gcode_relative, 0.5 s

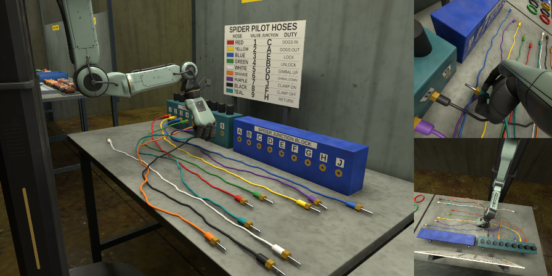R 488 12 59, 2 37 -93, 22 -91 -35, 2, tips 23 41 128, 24 70 131, 8 54 76, -13 52 68. Base. Camera 62 -1089 415, 36 89 -29, 93 -38 0

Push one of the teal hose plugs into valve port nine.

G91 G1 X3.6 Y0.6 Z-2.8 A-0.1 B-0.3 C-0.2 S0.0
